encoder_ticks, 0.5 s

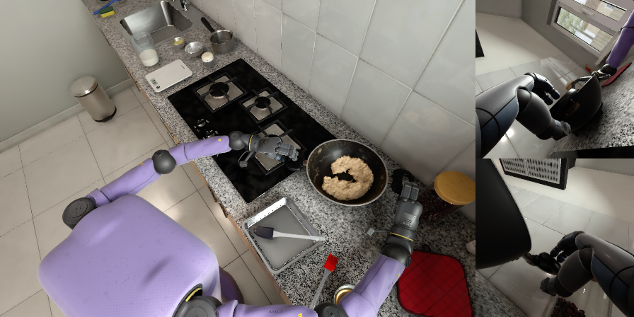R joints 110 62 -120 52 75 42 33, 740 -564 89, 94 14 -32, 31 6 95, 44, tips 16 12 105, 26 71 106, 7 71 106. L joints 95 -5 -73 47 -27 25 95, 671 -199 93, 29 -77 -56, -8 57 -82, 46, tips 17 -8 105, 26 -69 107, 7 -69 107. Torso joints 197. Camera 201 -420 891, 39 39 -83, 57 -81 -12
3303,2754,681,2641,2901,2524,2419,44,16,12,105,26,71,106,7,71,106,3133,1989,1218,2578,1739,2330,3127,46,17,-8,105,26,-69,107,7,-69,107,197

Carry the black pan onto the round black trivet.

3333,2833,690,2749,2889,2501,2377,43,16,11,105,26,69,106,7,69,106,3143,2077,1173,2704,1779,2283,3141,43,17,-11,105,26,-70,107,7,-69,107,198
